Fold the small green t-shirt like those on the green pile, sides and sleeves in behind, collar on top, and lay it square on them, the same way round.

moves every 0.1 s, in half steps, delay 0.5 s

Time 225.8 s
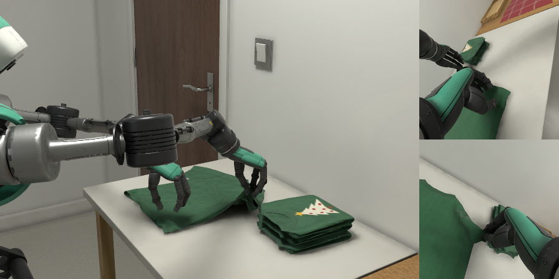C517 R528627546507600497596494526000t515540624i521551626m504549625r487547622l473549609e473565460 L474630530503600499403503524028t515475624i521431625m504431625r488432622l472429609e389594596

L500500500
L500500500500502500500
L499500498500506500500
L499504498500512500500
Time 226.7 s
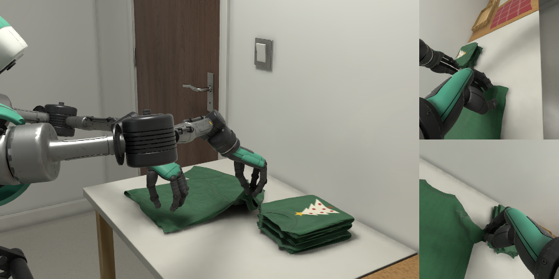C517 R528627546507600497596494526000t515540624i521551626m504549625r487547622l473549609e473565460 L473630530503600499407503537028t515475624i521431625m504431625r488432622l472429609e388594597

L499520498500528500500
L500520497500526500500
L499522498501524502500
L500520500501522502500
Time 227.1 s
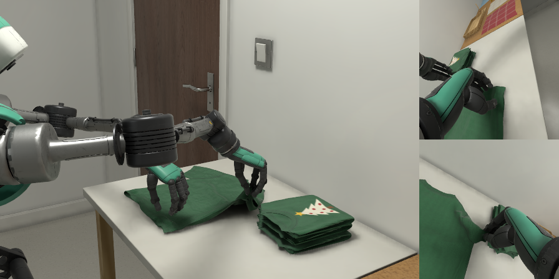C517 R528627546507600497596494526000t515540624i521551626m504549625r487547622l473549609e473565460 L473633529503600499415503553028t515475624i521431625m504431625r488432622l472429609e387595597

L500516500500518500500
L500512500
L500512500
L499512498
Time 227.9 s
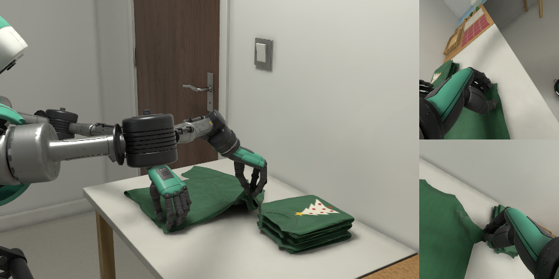C517 R528627546507600497596494526000t515540624i521551626m504549625r487547622l473549609e473565460 L473641529502600498435502576028t515475624i521431625m504431625r488432622l472429609e388598595

Lt500496500i500504500m500505500r500505500l500505500
hold
Lt500496500i500504500m500505500r500505500l500505500
Lt500496500i500504500m500505500r500505500l501506500
Li500504500m500505500r500505500
Lt500496500i500504500m500505500r500506500l500505500
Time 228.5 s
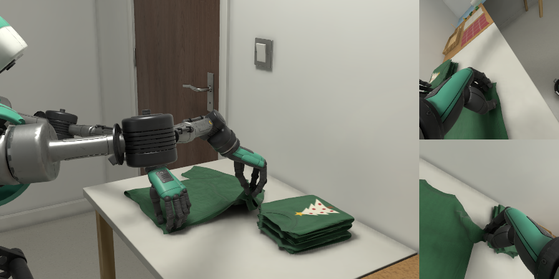C517 R528627546507600497596494526000t515540624i521551626m504549625r487547622l473549609e473565460 L473642529502600499435502576027t515474624i521432625m504432625r488433622l472430609e388599595

Lt501496500i500505500m500505500r500506500l500505500
L498504501t501496500i500505500m500505500r500506500l500505500
Lt501496500i500505500m500505500r500506500l500505500
Lt500496500i500505500m500505500r500506500l500505500
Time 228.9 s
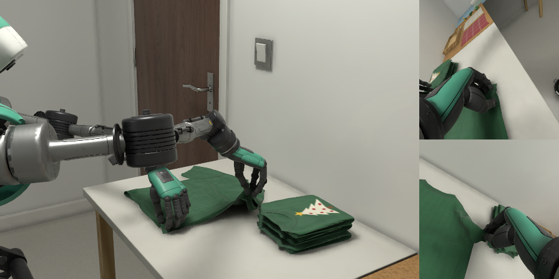C517 R528627546507600497596494526000t515540624i521551626m504549625r487547622l473549609e473565460 L473642529502600499435502576017t514470624i521438625m504439625r488440622l473438609e388599595

Lt500495500i500505500m500505500r500506500l500505500
Lt500495500i500506500m500506500l500506500
L500506500t500494500i500506499m500506500
Lt500493499i500507498
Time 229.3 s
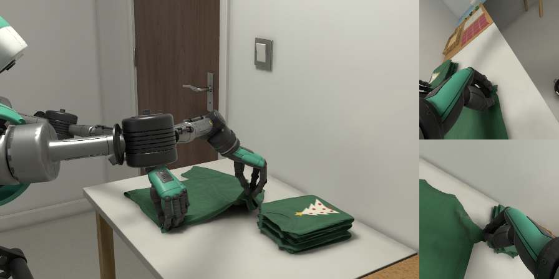C517 R528627546507600497596494526000t515540624i521551626m504549625r487547622l473549609e473565460 L473642529502600498435502576008t515466624i521442625m504444625r488446622l472443609e388599595

Lt501489497i499506498m500504498
Lt503475491i498512495m501507496
Lt505464483i497519492m501511494
Lt505461480i498521490m502512493
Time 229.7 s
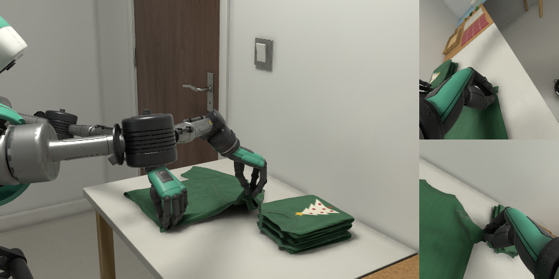C517 R528627545507600497596494526000t515540624i521551626m504549625r487547622l473549609e473565460 L473642529502600498435503576000t514464625i522448626m504450626r487453622l472450610e388599595

L500506503
L498506504i497520490m503511494e499496506
L497506507
L496506508
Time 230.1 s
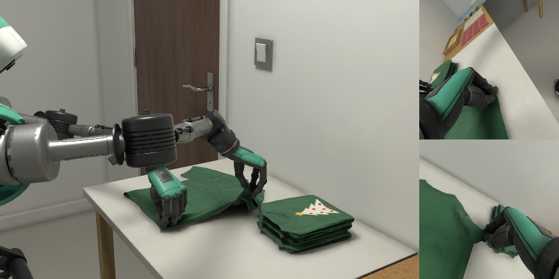C517 R528627546507600497596494526000t515540624i521551626m504549625r487547622l473549609e473565460 L473642529502600498435502576000t514462625i521450625m502452626r488453622l472451609e388599595

L493506507
L495506506
L495508506
L496508508
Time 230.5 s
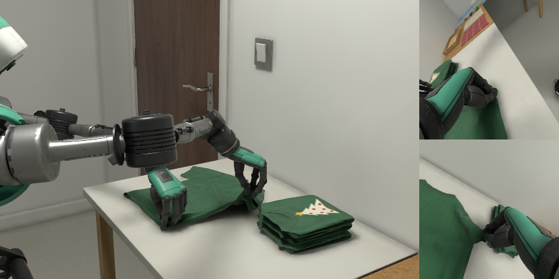C517 R528628545507600497596494526000t515540624i521551626m504549625r487547622l473549609e473565460 L473642529502600498435503576000t514460625i522451625m504451626r488453622l472451609e388598595

hold
hold
hold
hold
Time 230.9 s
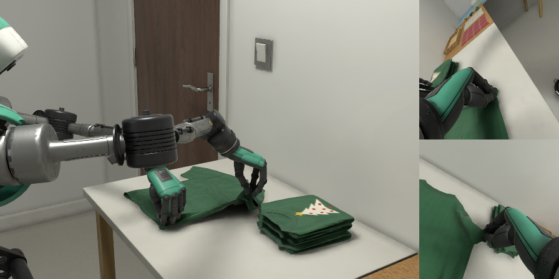C517 R528627545507600497596494526000t515540624i521551626m504549625r487547622l473549609e473565460 L472642530502600498435503576000t515460625i522451625m505451626r487453622l472451609e387598596

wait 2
R497494507500498500500 L496502505498500501500
R494488512500496500500 L496498505496502498500
R493486515499494498500 L496494505495502496500
R492486516499492498500 L496492505495500496500
R492488516499492498500 L498490504494500495500
R491490514499494498500 L498490504494502495500
